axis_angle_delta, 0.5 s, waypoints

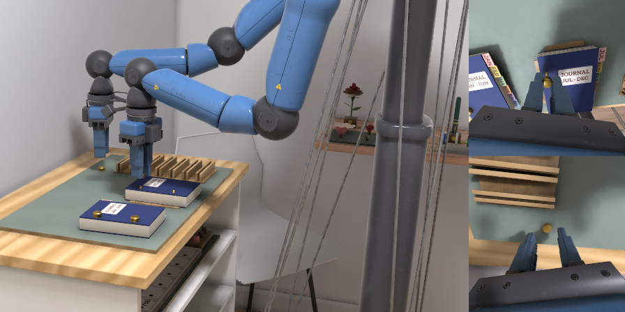R 627 -58 923, 0 0 -100, -19 98 0, 36. L 460 134 940, 0 0 -100, -41 -91 0, 17. Base. Camera 11 1573 1412, 16 -95 -27, -98 -17 4

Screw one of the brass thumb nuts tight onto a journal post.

right position: 0.0 0.0 0.0
left position: 0.1 0.1 -1.6; gripper: 0.0
base: 0.0 0.0 0.0
